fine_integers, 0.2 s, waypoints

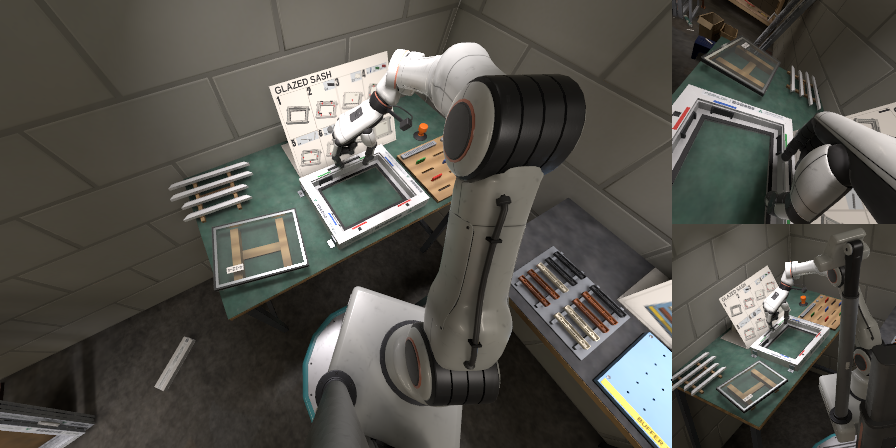R 557 304 97, 4 -8 -100, -41 91 -9, 36, tips 21 27 176, 21 107 178, 9 62 105, -14 58 94, -31 56 84. Base. Camera 4 178 698, 46 15 -87, 32 -95 0
55707,30355,9738,-6489,30486,-1380,3610,2147,2689,17632,2089,10682,17815,926,6175,10478,-1376,5754,9371,-3060,5552,8424,0,0,0

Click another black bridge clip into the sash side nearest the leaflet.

63637,19305,10738,6328,30953,-4711,3690,2136,2640,17637,2122,10623,17792,920,6182,10497,-1377,5755,9387,-3030,5483,8352,-37,-16,1
